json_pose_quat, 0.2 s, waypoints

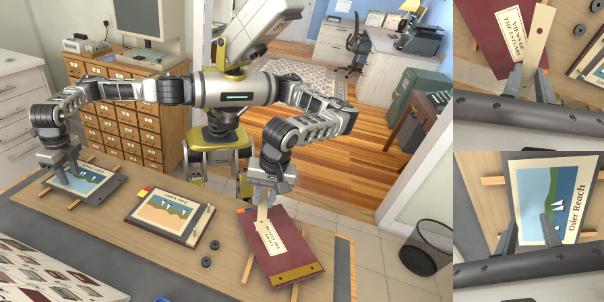R 213 -543 66, 0 0 -100, -91 42 0, 37. L 475 -19 141, 0 1 -100, -41 -91 0, 23. Base. Camera 877 -267 626, -77 25 -59, 25 97 9
{"right": {"position": [0.213, -0.543, 0.066], "rotation": [0.001, -0.540, 0.842, 0.000], "gripper": 0.037}, "left": {"position": [0.475, -0.019, 0.141], "rotation": [0.002, -0.978, 0.210, 0.001], "gripper": 0.023}, "base": [0.000, 0.000, 0.000]}

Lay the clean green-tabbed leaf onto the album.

{"right": {"rotation": [0.000, -0.540, 0.842, 0.000]}, "left": {"position": [0.475, -0.018, 0.141], "rotation": [0.002, -0.978, 0.210, 0.000], "gripper": 0.000}, "base": [0.000, 0.000, -0.095]}
